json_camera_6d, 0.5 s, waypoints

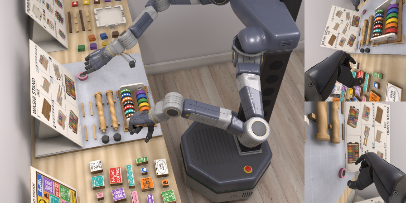R -282 -152 1931, -55 21 81, -62 55 -56, 41, tips 15 9 124, 15 85 125, 7 44 74, -10 40 65, -21 39 59. L -50 130 1608, -17 83 54, 84 41 -36, 34, tips 15 -13 124, 15 -80 126, 6 -44 74, -10 -40 66, -21 -39 60. Base. Camera 1476, -2 -64 -77
{"right": {"position": [-0.282, -0.152, 1.931], "rotation": [0.560, 0.810, 0.175, -0.619, 0.550, -0.561], "gripper": 0.041, "thumb": [0.015, 0.009, 0.124], "index": [0.015, 0.085, 0.125], "middle": [0.007, 0.044, 0.074], "ring": [-0.010, 0.040, 0.065], "little": [-0.021, 0.039, 0.059]}, "left": {"position": [-0.050, 0.130, 1.608], "rotation": [0.522, -0.389, 0.759, 0.836, 0.410, -0.364], "gripper": 0.034, "thumb": [0.015, -0.013, 0.124], "index": [0.015, -0.080, 0.126], "middle": [0.006, -0.044, 0.074], "ring": [-0.010, -0.040, 0.066], "little": [-0.021, -0.039, 0.060]}, "base": [0.000, 0.000, 0.000]}

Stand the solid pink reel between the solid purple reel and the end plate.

{"right": {"position": [-0.326, -0.136, 1.986], "rotation": [0.541, 0.731, 0.416, -0.484, 0.675, -0.557], "gripper": 0.041, "thumb": [0.015, 0.009, 0.124], "index": [0.015, 0.085, 0.125], "middle": [0.007, 0.044, 0.074], "ring": [-0.010, 0.040, 0.066], "little": [-0.021, 0.039, 0.059]}, "left": {"position": [-0.049, 0.130, 1.607], "rotation": [0.522, -0.389, 0.759, 0.836, 0.410, -0.365], "gripper": 0.034, "thumb": [0.015, -0.013, 0.124], "index": [0.015, -0.081, 0.126], "middle": [0.006, -0.043, 0.074], "ring": [-0.010, -0.040, 0.066], "little": [-0.021, -0.039, 0.060]}, "base": [0.000, 0.000, 0.000]}
